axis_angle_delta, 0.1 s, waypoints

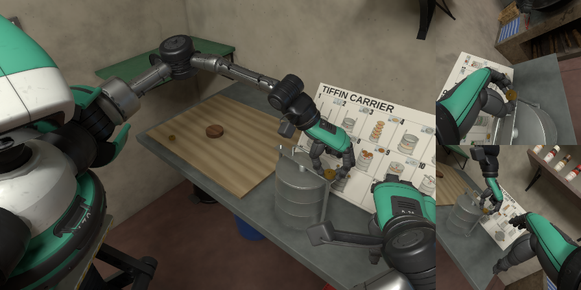R 651 38 278, 8 38 -92, 20 90 39, 96, tips 15 -12 123, 21 106 124, 4 106 125, -13 107 122, -28 104 102. L 609 238 205, 3 0 -100, -98 19 -3, 22, tips 15 -29 124, 24 -67 125, 6 -64 125, -10 -41 57, -22 -40 51. Base. Camera 483 -313 706, -19 78 -60, 98 16 -10

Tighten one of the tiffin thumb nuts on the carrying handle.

right position: 0.0 -0.1 -0.1; rotation: -0.36 0.42 -0.83 0.6; thumb: 0.0 0.0 0.0; index: 0.0 0.0 0.0; ring: 0.0 0.0 0.0
left position: 0.0 -0.1 0.0; rotation: 0.01 0.00 1.00 36.6; gripper: 2.7; thumb: 0.1 0.2 0.0; index: 0.0 -0.2 0.0; middle: 0.0 -0.3 0.0; ring: -0.1 0.0 0.0; little: 0.0 0.0 0.0
base: 0.0 0.0 0.0
